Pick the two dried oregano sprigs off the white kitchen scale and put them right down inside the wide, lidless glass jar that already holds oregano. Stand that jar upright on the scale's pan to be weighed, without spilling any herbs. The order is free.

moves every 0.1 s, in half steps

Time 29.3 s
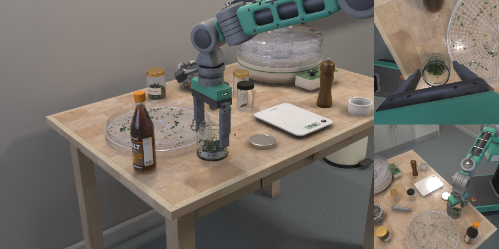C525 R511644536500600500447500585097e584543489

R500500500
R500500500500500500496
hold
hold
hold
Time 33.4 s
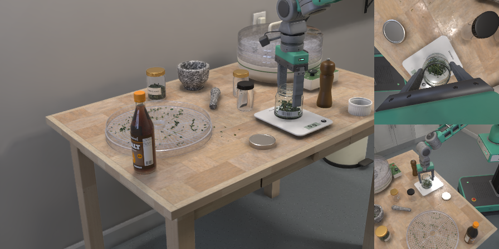C525 R570639586500600500471500596081e612534512

hold
hold
R501502498500500500519
hold
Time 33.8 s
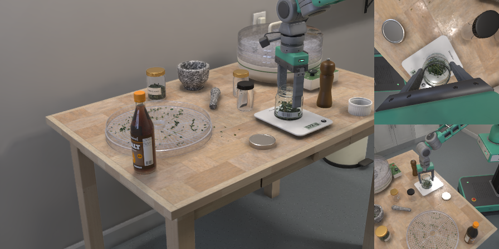C525 R570640586500600500471500596081e612535512

hold
hold
hold
hold
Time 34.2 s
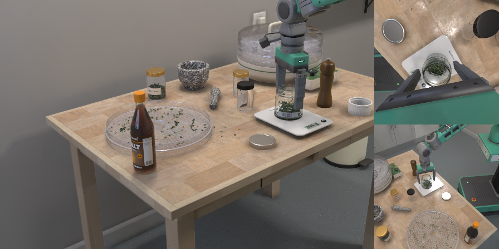C525 R570640586500600500471500596100e612535512

hold
hold
hold
hold
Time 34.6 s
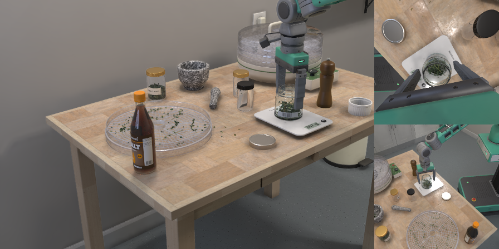C525 R570640586500600500471500596100e612535512

hold
hold
hold
hold
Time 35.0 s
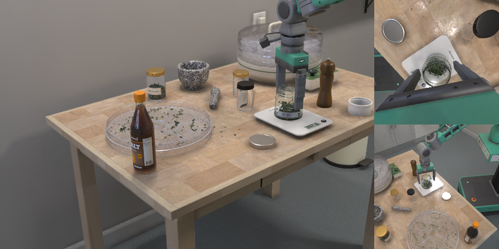C525 R570640586500600500471500596100e612535512

hold
hold
hold
hold
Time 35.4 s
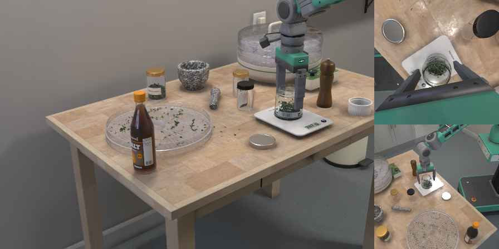C525 R570640586500600500471500596100e612535512

R500482500
R500460500
R500436500
R500424500
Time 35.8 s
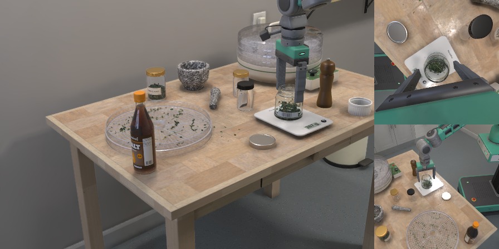C525 R570634586500600500471500596100e613531511

R499416502
R500418500
R501432498
R501452498
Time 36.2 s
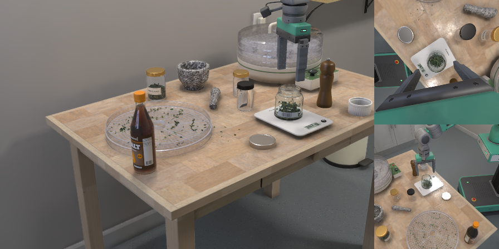C525 R570618586500600500471500596100e614523508

R500476500
hold
R500498500
hold
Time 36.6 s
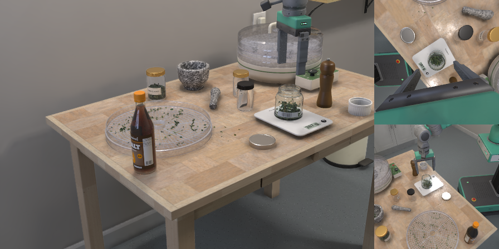C525 R570615586500600500471500596100e614522508

hold
hold
hold
hold
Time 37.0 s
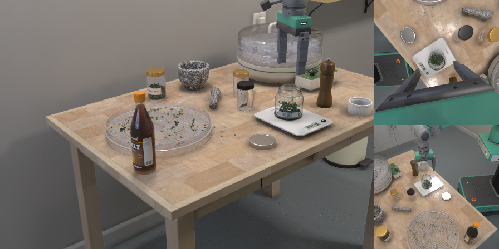C525 R570614586500600500471500596100e614522508

hold
hold
hold
hold
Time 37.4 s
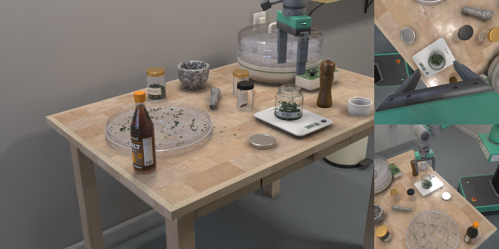C525 R570614586500600500471500596100e614522508

done
